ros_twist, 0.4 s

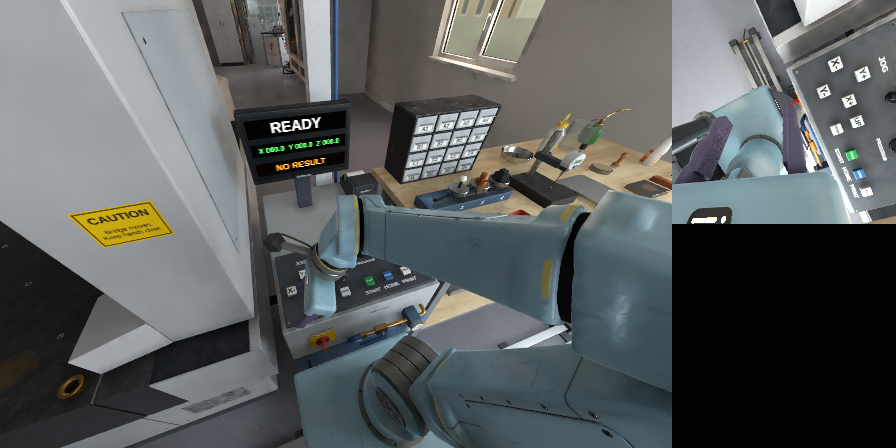R 248 146 245, 13 48 -87, 97 -26 0, 58. Base. Camera 18 158 636, 68 -23 -70, -32 -95 0

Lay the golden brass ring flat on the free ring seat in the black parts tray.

twist: {linear: {x: 0.000, y: 0.000, z: 0.000}, angular: {x: 0.00, y: 0.00, z: 0.00}}
gripper: {position: 0.058}
cmd_vel: {linear: {x: 0.005, y: 0.314}, angular: {z: 0.004}}
